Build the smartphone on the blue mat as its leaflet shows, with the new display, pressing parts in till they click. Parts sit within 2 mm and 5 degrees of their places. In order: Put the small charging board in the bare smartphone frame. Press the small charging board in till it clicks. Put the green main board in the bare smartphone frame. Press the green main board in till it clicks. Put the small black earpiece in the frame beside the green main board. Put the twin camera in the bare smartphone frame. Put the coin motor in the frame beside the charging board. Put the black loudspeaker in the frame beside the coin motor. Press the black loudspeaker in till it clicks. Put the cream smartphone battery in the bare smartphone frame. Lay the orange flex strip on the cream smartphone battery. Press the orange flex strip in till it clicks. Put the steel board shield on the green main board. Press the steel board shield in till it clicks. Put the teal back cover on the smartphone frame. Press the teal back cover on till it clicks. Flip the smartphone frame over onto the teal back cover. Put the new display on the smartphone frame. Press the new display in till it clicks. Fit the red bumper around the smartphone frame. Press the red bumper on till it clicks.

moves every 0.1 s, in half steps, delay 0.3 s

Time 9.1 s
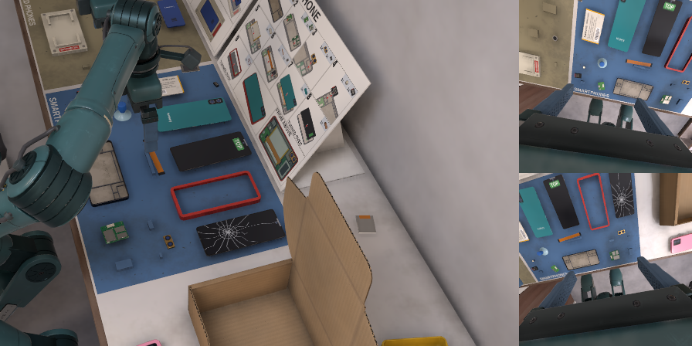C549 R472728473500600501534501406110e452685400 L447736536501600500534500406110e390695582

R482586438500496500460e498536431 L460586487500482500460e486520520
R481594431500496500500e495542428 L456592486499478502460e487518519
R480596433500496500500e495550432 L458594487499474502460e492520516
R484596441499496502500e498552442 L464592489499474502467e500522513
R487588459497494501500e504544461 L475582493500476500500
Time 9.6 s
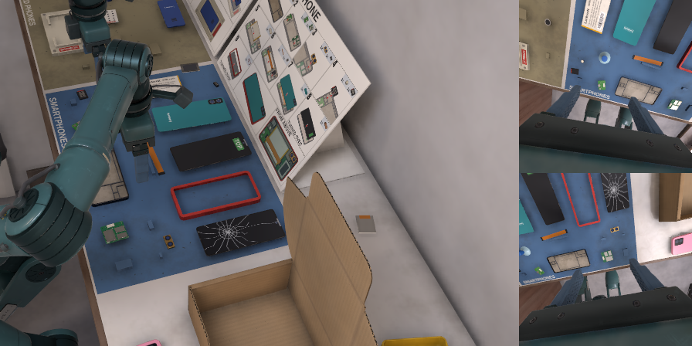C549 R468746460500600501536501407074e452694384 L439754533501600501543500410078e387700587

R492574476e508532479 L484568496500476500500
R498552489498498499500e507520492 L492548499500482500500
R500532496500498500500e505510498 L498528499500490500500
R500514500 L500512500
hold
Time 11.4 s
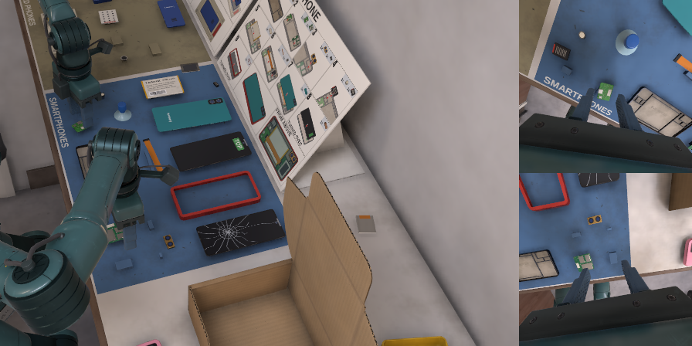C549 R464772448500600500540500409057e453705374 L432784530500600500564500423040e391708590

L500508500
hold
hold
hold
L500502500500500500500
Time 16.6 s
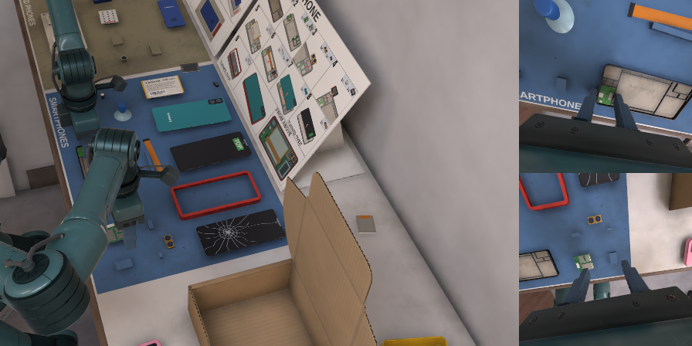C549 R464772448500600500540500409057e453705374 L437787513500600500536500407031e408707578

hold
hold
hold
L500502500
L500504500
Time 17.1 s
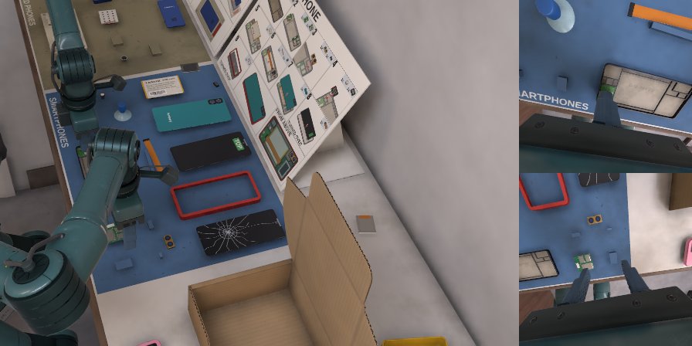C549 R464772448500600500540500409057e453705374 L436787513500600500536500407000e407707578

L500508500
L500510500
L500512500
L500514500
L500518500
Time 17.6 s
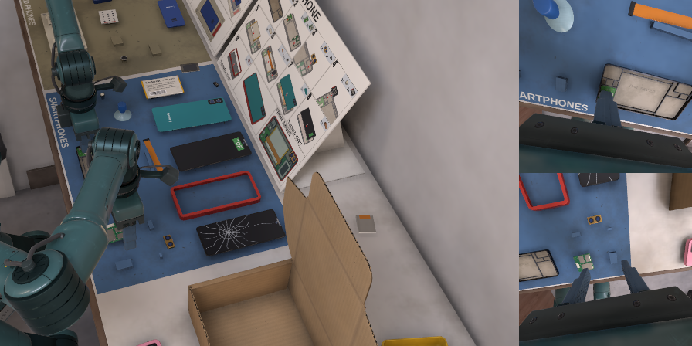C549 R464772448500600500540500409057e453705374 L436788513501600500536500407000e408707578

hold
hold
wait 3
R493500519 L500504500
R481502540 L500490500
R471512555 L500478500
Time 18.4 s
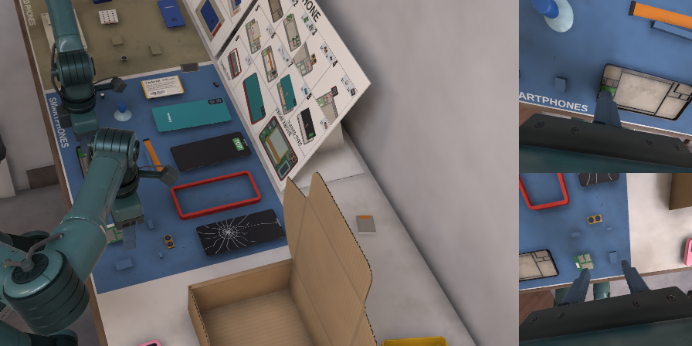C549 R464772448500600500540500409057e453705374 L436788513501600500536500407000e408708578

R468522558 L503466503500496500518
R479530539e518486549 L521454518500486500500
R494528517 L544448538500474500500e475482510
R499518502 L568462559500458500500e479490511
L587484577502442501500e492504510
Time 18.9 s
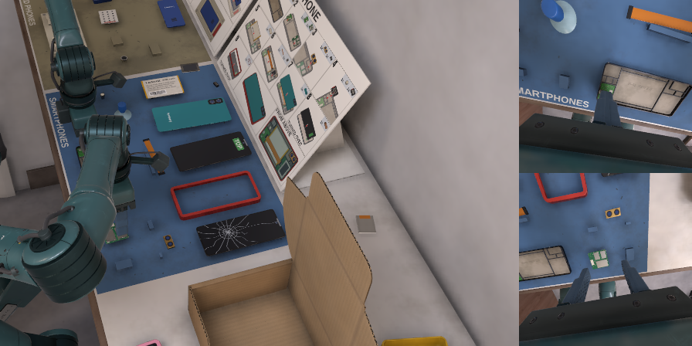C549 R459774459500600500540500409057e458701386 L437784513500600500537500407000e406706578

L597496585502432501500e502512505
L596500587500426500500e511512498
L596502587500424500500e518512492
L598502587502422501500
L598502586503422499500
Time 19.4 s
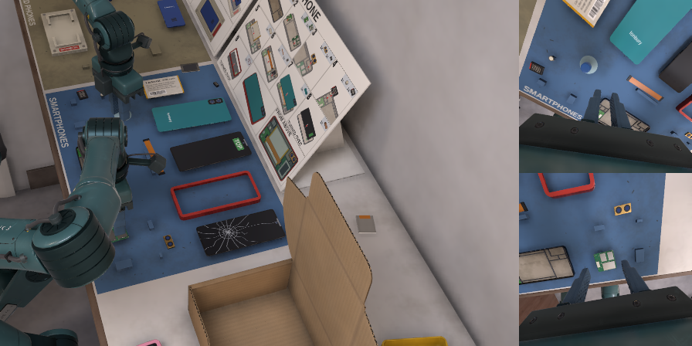C549 R458778461500600500540500409057e459701389 L458775533500600500578500437018e403706581

L596502585503424499500
L592502581503428499500
L589502576503432499500
L578504565503442499500
L563506553503452499500
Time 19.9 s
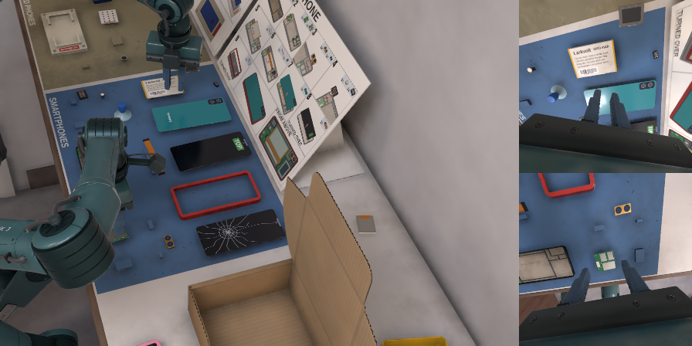C549 R458778461500600500540500409057e459701389 L484775556499600499600501504018e414712574

L546510538501464498500
L527516521501476498500
L512516507503488499500
L504508501503496499500
L502502501
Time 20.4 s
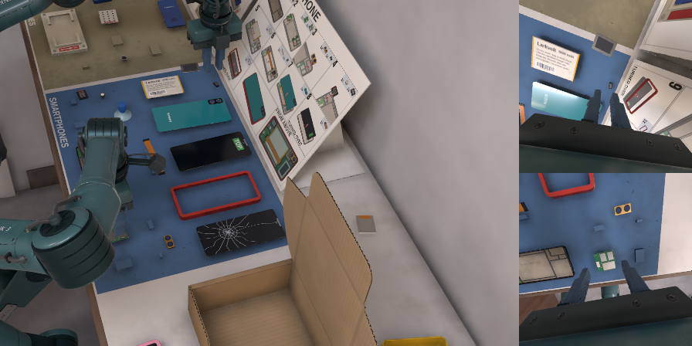C549 R458778460500600500540500409057e459701389 L500776570499600499589501546018e425722563

hold
hold
R500506500
R497516501
R494530500
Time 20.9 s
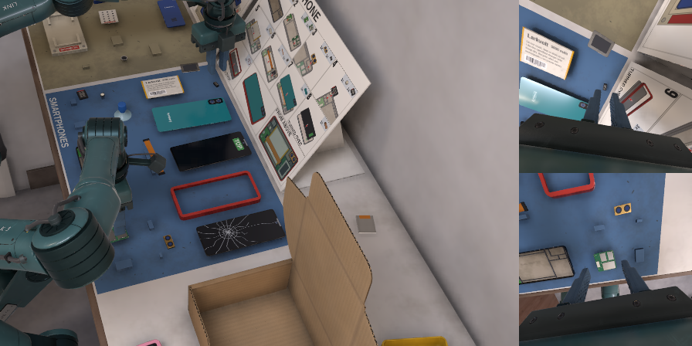C549 R458778461500600500540500409057e459701389 L501778571500600500586500551018e427724561

R494540498
R496542499
R497536501
R500526500
R500516500
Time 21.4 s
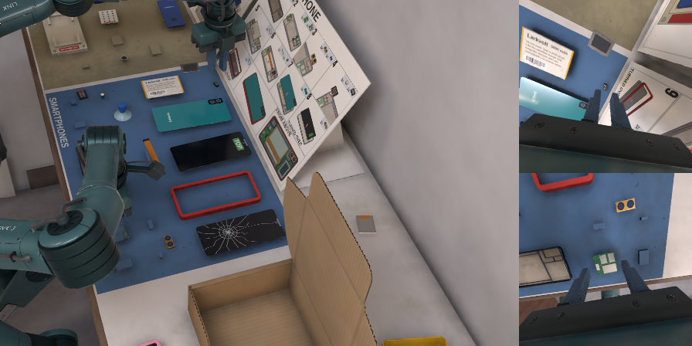C549 R457785460499600500540500409057e462704390 L501778571500600500586500551018e427724561

R500508500
R500502500
hold
hold
hold
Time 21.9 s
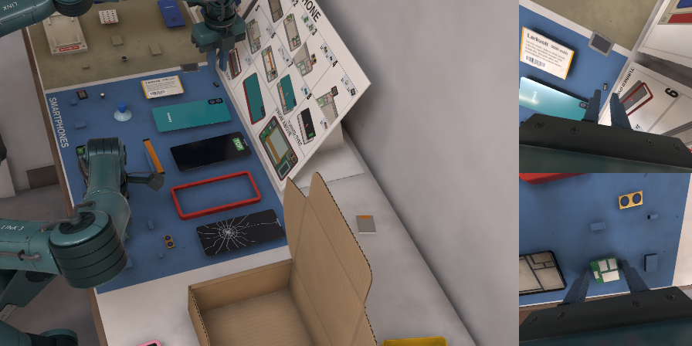C549 R457790460500600500540501409056e463705391 L501778571500600500586500551018e427724561

R502492501
R502486501498500499479
R502488501
hold
hold
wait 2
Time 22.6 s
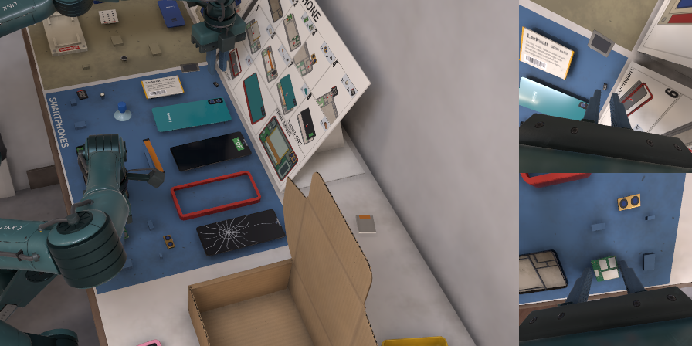C549 R457788461500600500540500409042e463705391 L501778571500600500586500551018e427724561

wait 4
R500476506500502500500e493484502
R498456516e488474508
R496462550500506500500e500472545
R497480578500508500500e513476580
R498496570500508500500
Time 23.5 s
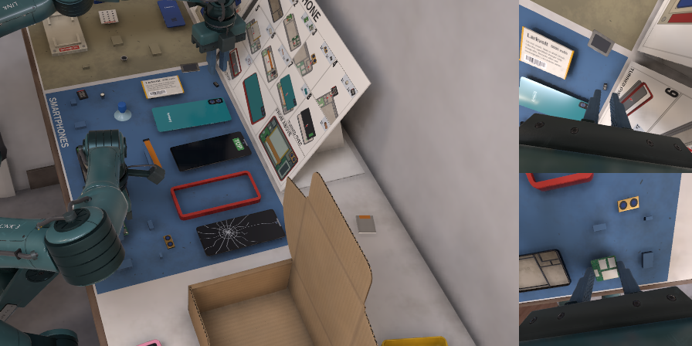C549 R457783462500600500540500408041e461702392 L501778571500600500586500551018e427724561

R497506544
R499508519503504499500
hold
R500500500
hold
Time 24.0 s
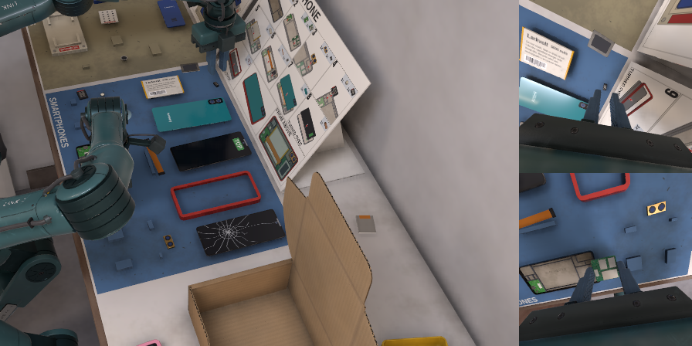C549 R456782476500600500535500406041e464699406 L501778571500600500586500551018e427724561

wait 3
R488504510
R477508521
R467514531500498500500
R464520534
R471522526
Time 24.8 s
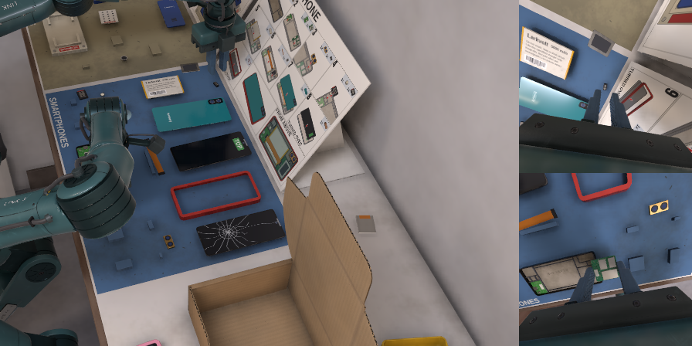C549 R454783478500600500534500406041e464698410 L501778571500600500586500551018e427724561

R484518513
R493512506e499498515
R499508502
hold
R501502498
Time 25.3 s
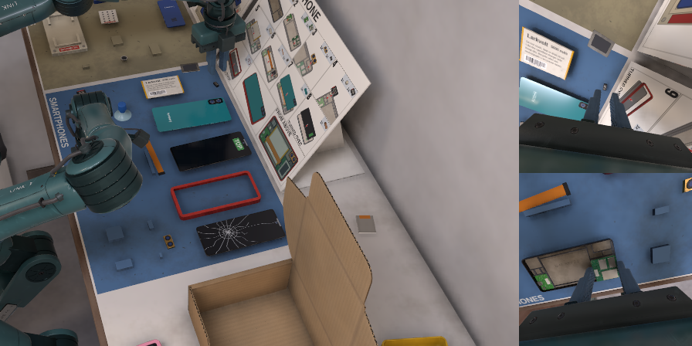C549 R448787484500600500535500406041e465699419 L501778571500600500586500551018e427724561

hold
R498500499498500499510
R498500499498500499506
R500498500500500500500
hold
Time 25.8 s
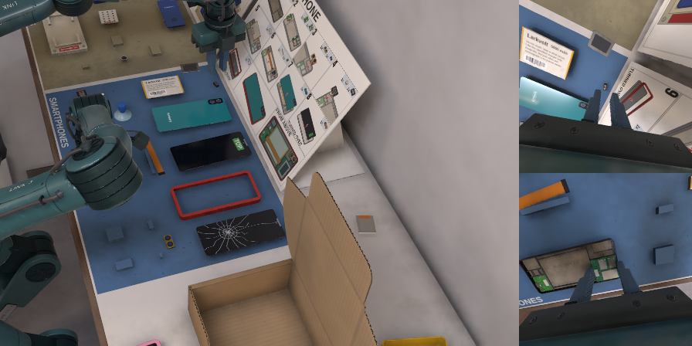C549 R448788484500600500534500406042e465699420 L501778571500600500586500551018e427724561

R500500500
hold
hold
R500498500
R498498499500500500469
hold
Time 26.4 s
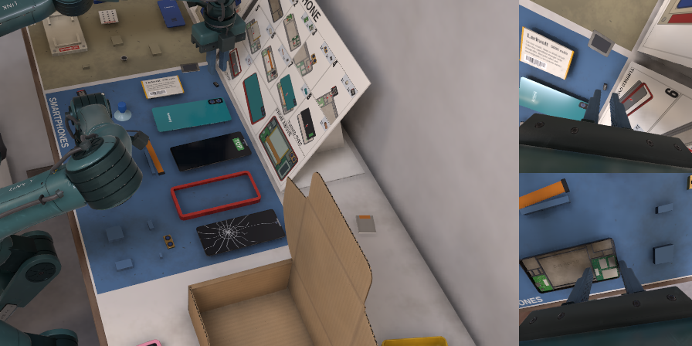C549 R448788484500600500534500406047e465698419 L501778571500600500586500551018e427724561

hold
hold
hold
hold
hold
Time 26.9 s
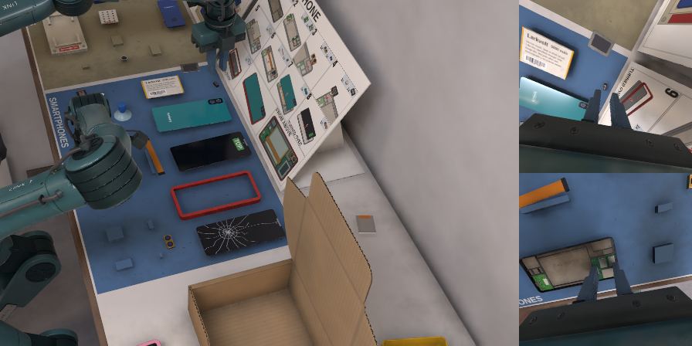C549 R447788484500600500535500406017e465698419 L501778571500600500586500551018e427724561

R500502500
R500506500
R500512500
R500514500
R500516500
R501518498
hold
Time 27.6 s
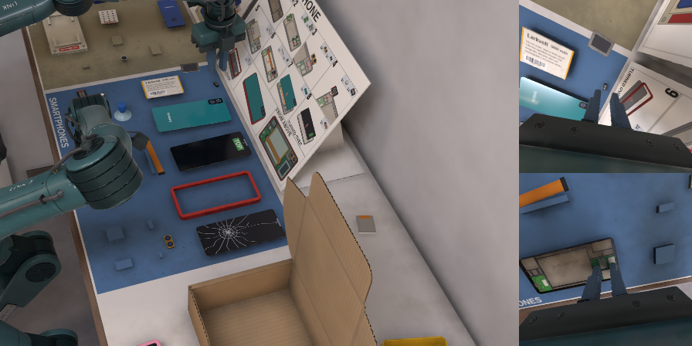C549 R447789484501600500534500406016e465699420 L501778571500600500586500551018e427724561

hold
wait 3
R500504500 L500508500500496500497
R500490500 L499516502500494500500
R500478500 L499528504500494500500
R499468497500500500528 L497538503500492500500
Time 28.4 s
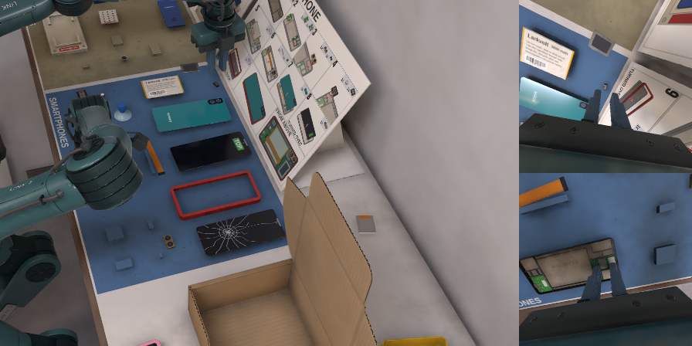C549 R447789484501600500534500406016e465699420 L501778571500600500586500551018e427724561

R501448496 L497540501
R504430489500498500500e480474463 L499534502500496500500
R514426462e477476436 L499524502
R526434435499498502500e479492407 L500516500
R535460413499496502500e482512393
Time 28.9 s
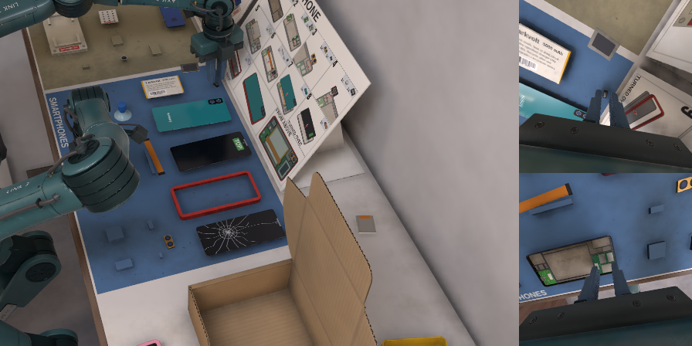C549 R448779483500600500535500406031e462695414 L501787572500600500583500556015e426728563

R541486402e480528386
R543498396498496499500e476540387
R543500396498496499500e470548391
R542502398e465554399
R541502402499498502500e461556411
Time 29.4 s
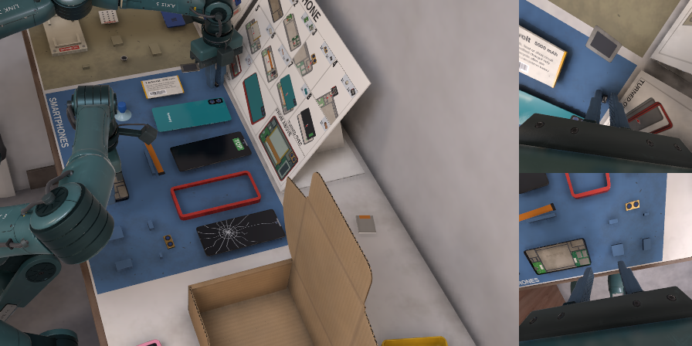C549 R455768465500600500537500407044e458697392 L501789572500600500582500557015e426728564

R536502415499496502500
R530502430
R522502453
R515502471
R507502488498498499500
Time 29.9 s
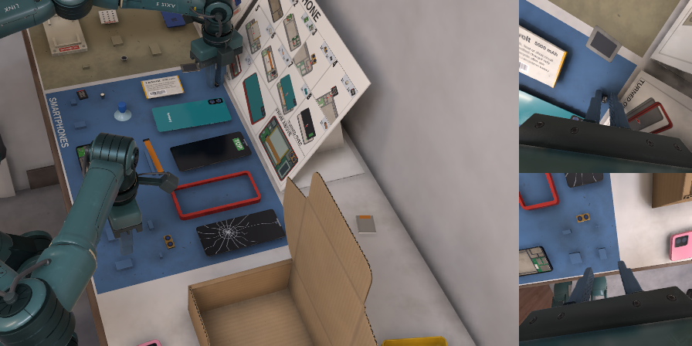C549 R465767439499600501540501408044e448711365 L501789572500600500582500557015e426728564

hold
R502500501498500499500
hold
hold
L501502498
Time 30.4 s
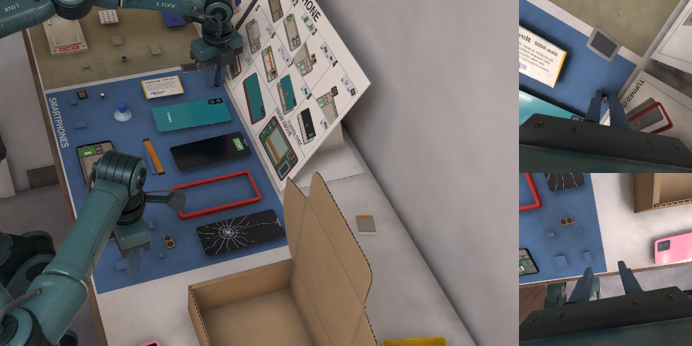C549 R468768431500600500541500409044e445717360 L501789572500600500582500557015e426728564

L501498498500502500492
L501496498
hold
hold
hold
hold
